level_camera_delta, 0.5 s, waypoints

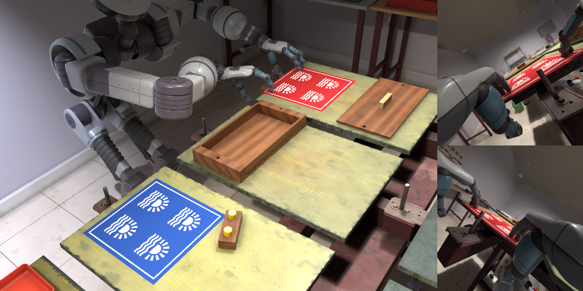R 105 876 1553, 56 81 -14, 79 -58 -20, 89, tips 22 2 153, 30 112 155, 6 111 155. L 253 876 1734, 46 81 -36, -63 58 51, 89, tips 21 -2 153, 30 -111 155, 6 -111 154. Base. Camera 863, -4 59 81, 100 7 0

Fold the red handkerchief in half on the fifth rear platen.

R500493500500500501501t500502501i500500500m500500500 L500493500501500501501t500498500i500500500m500499500 B500500500
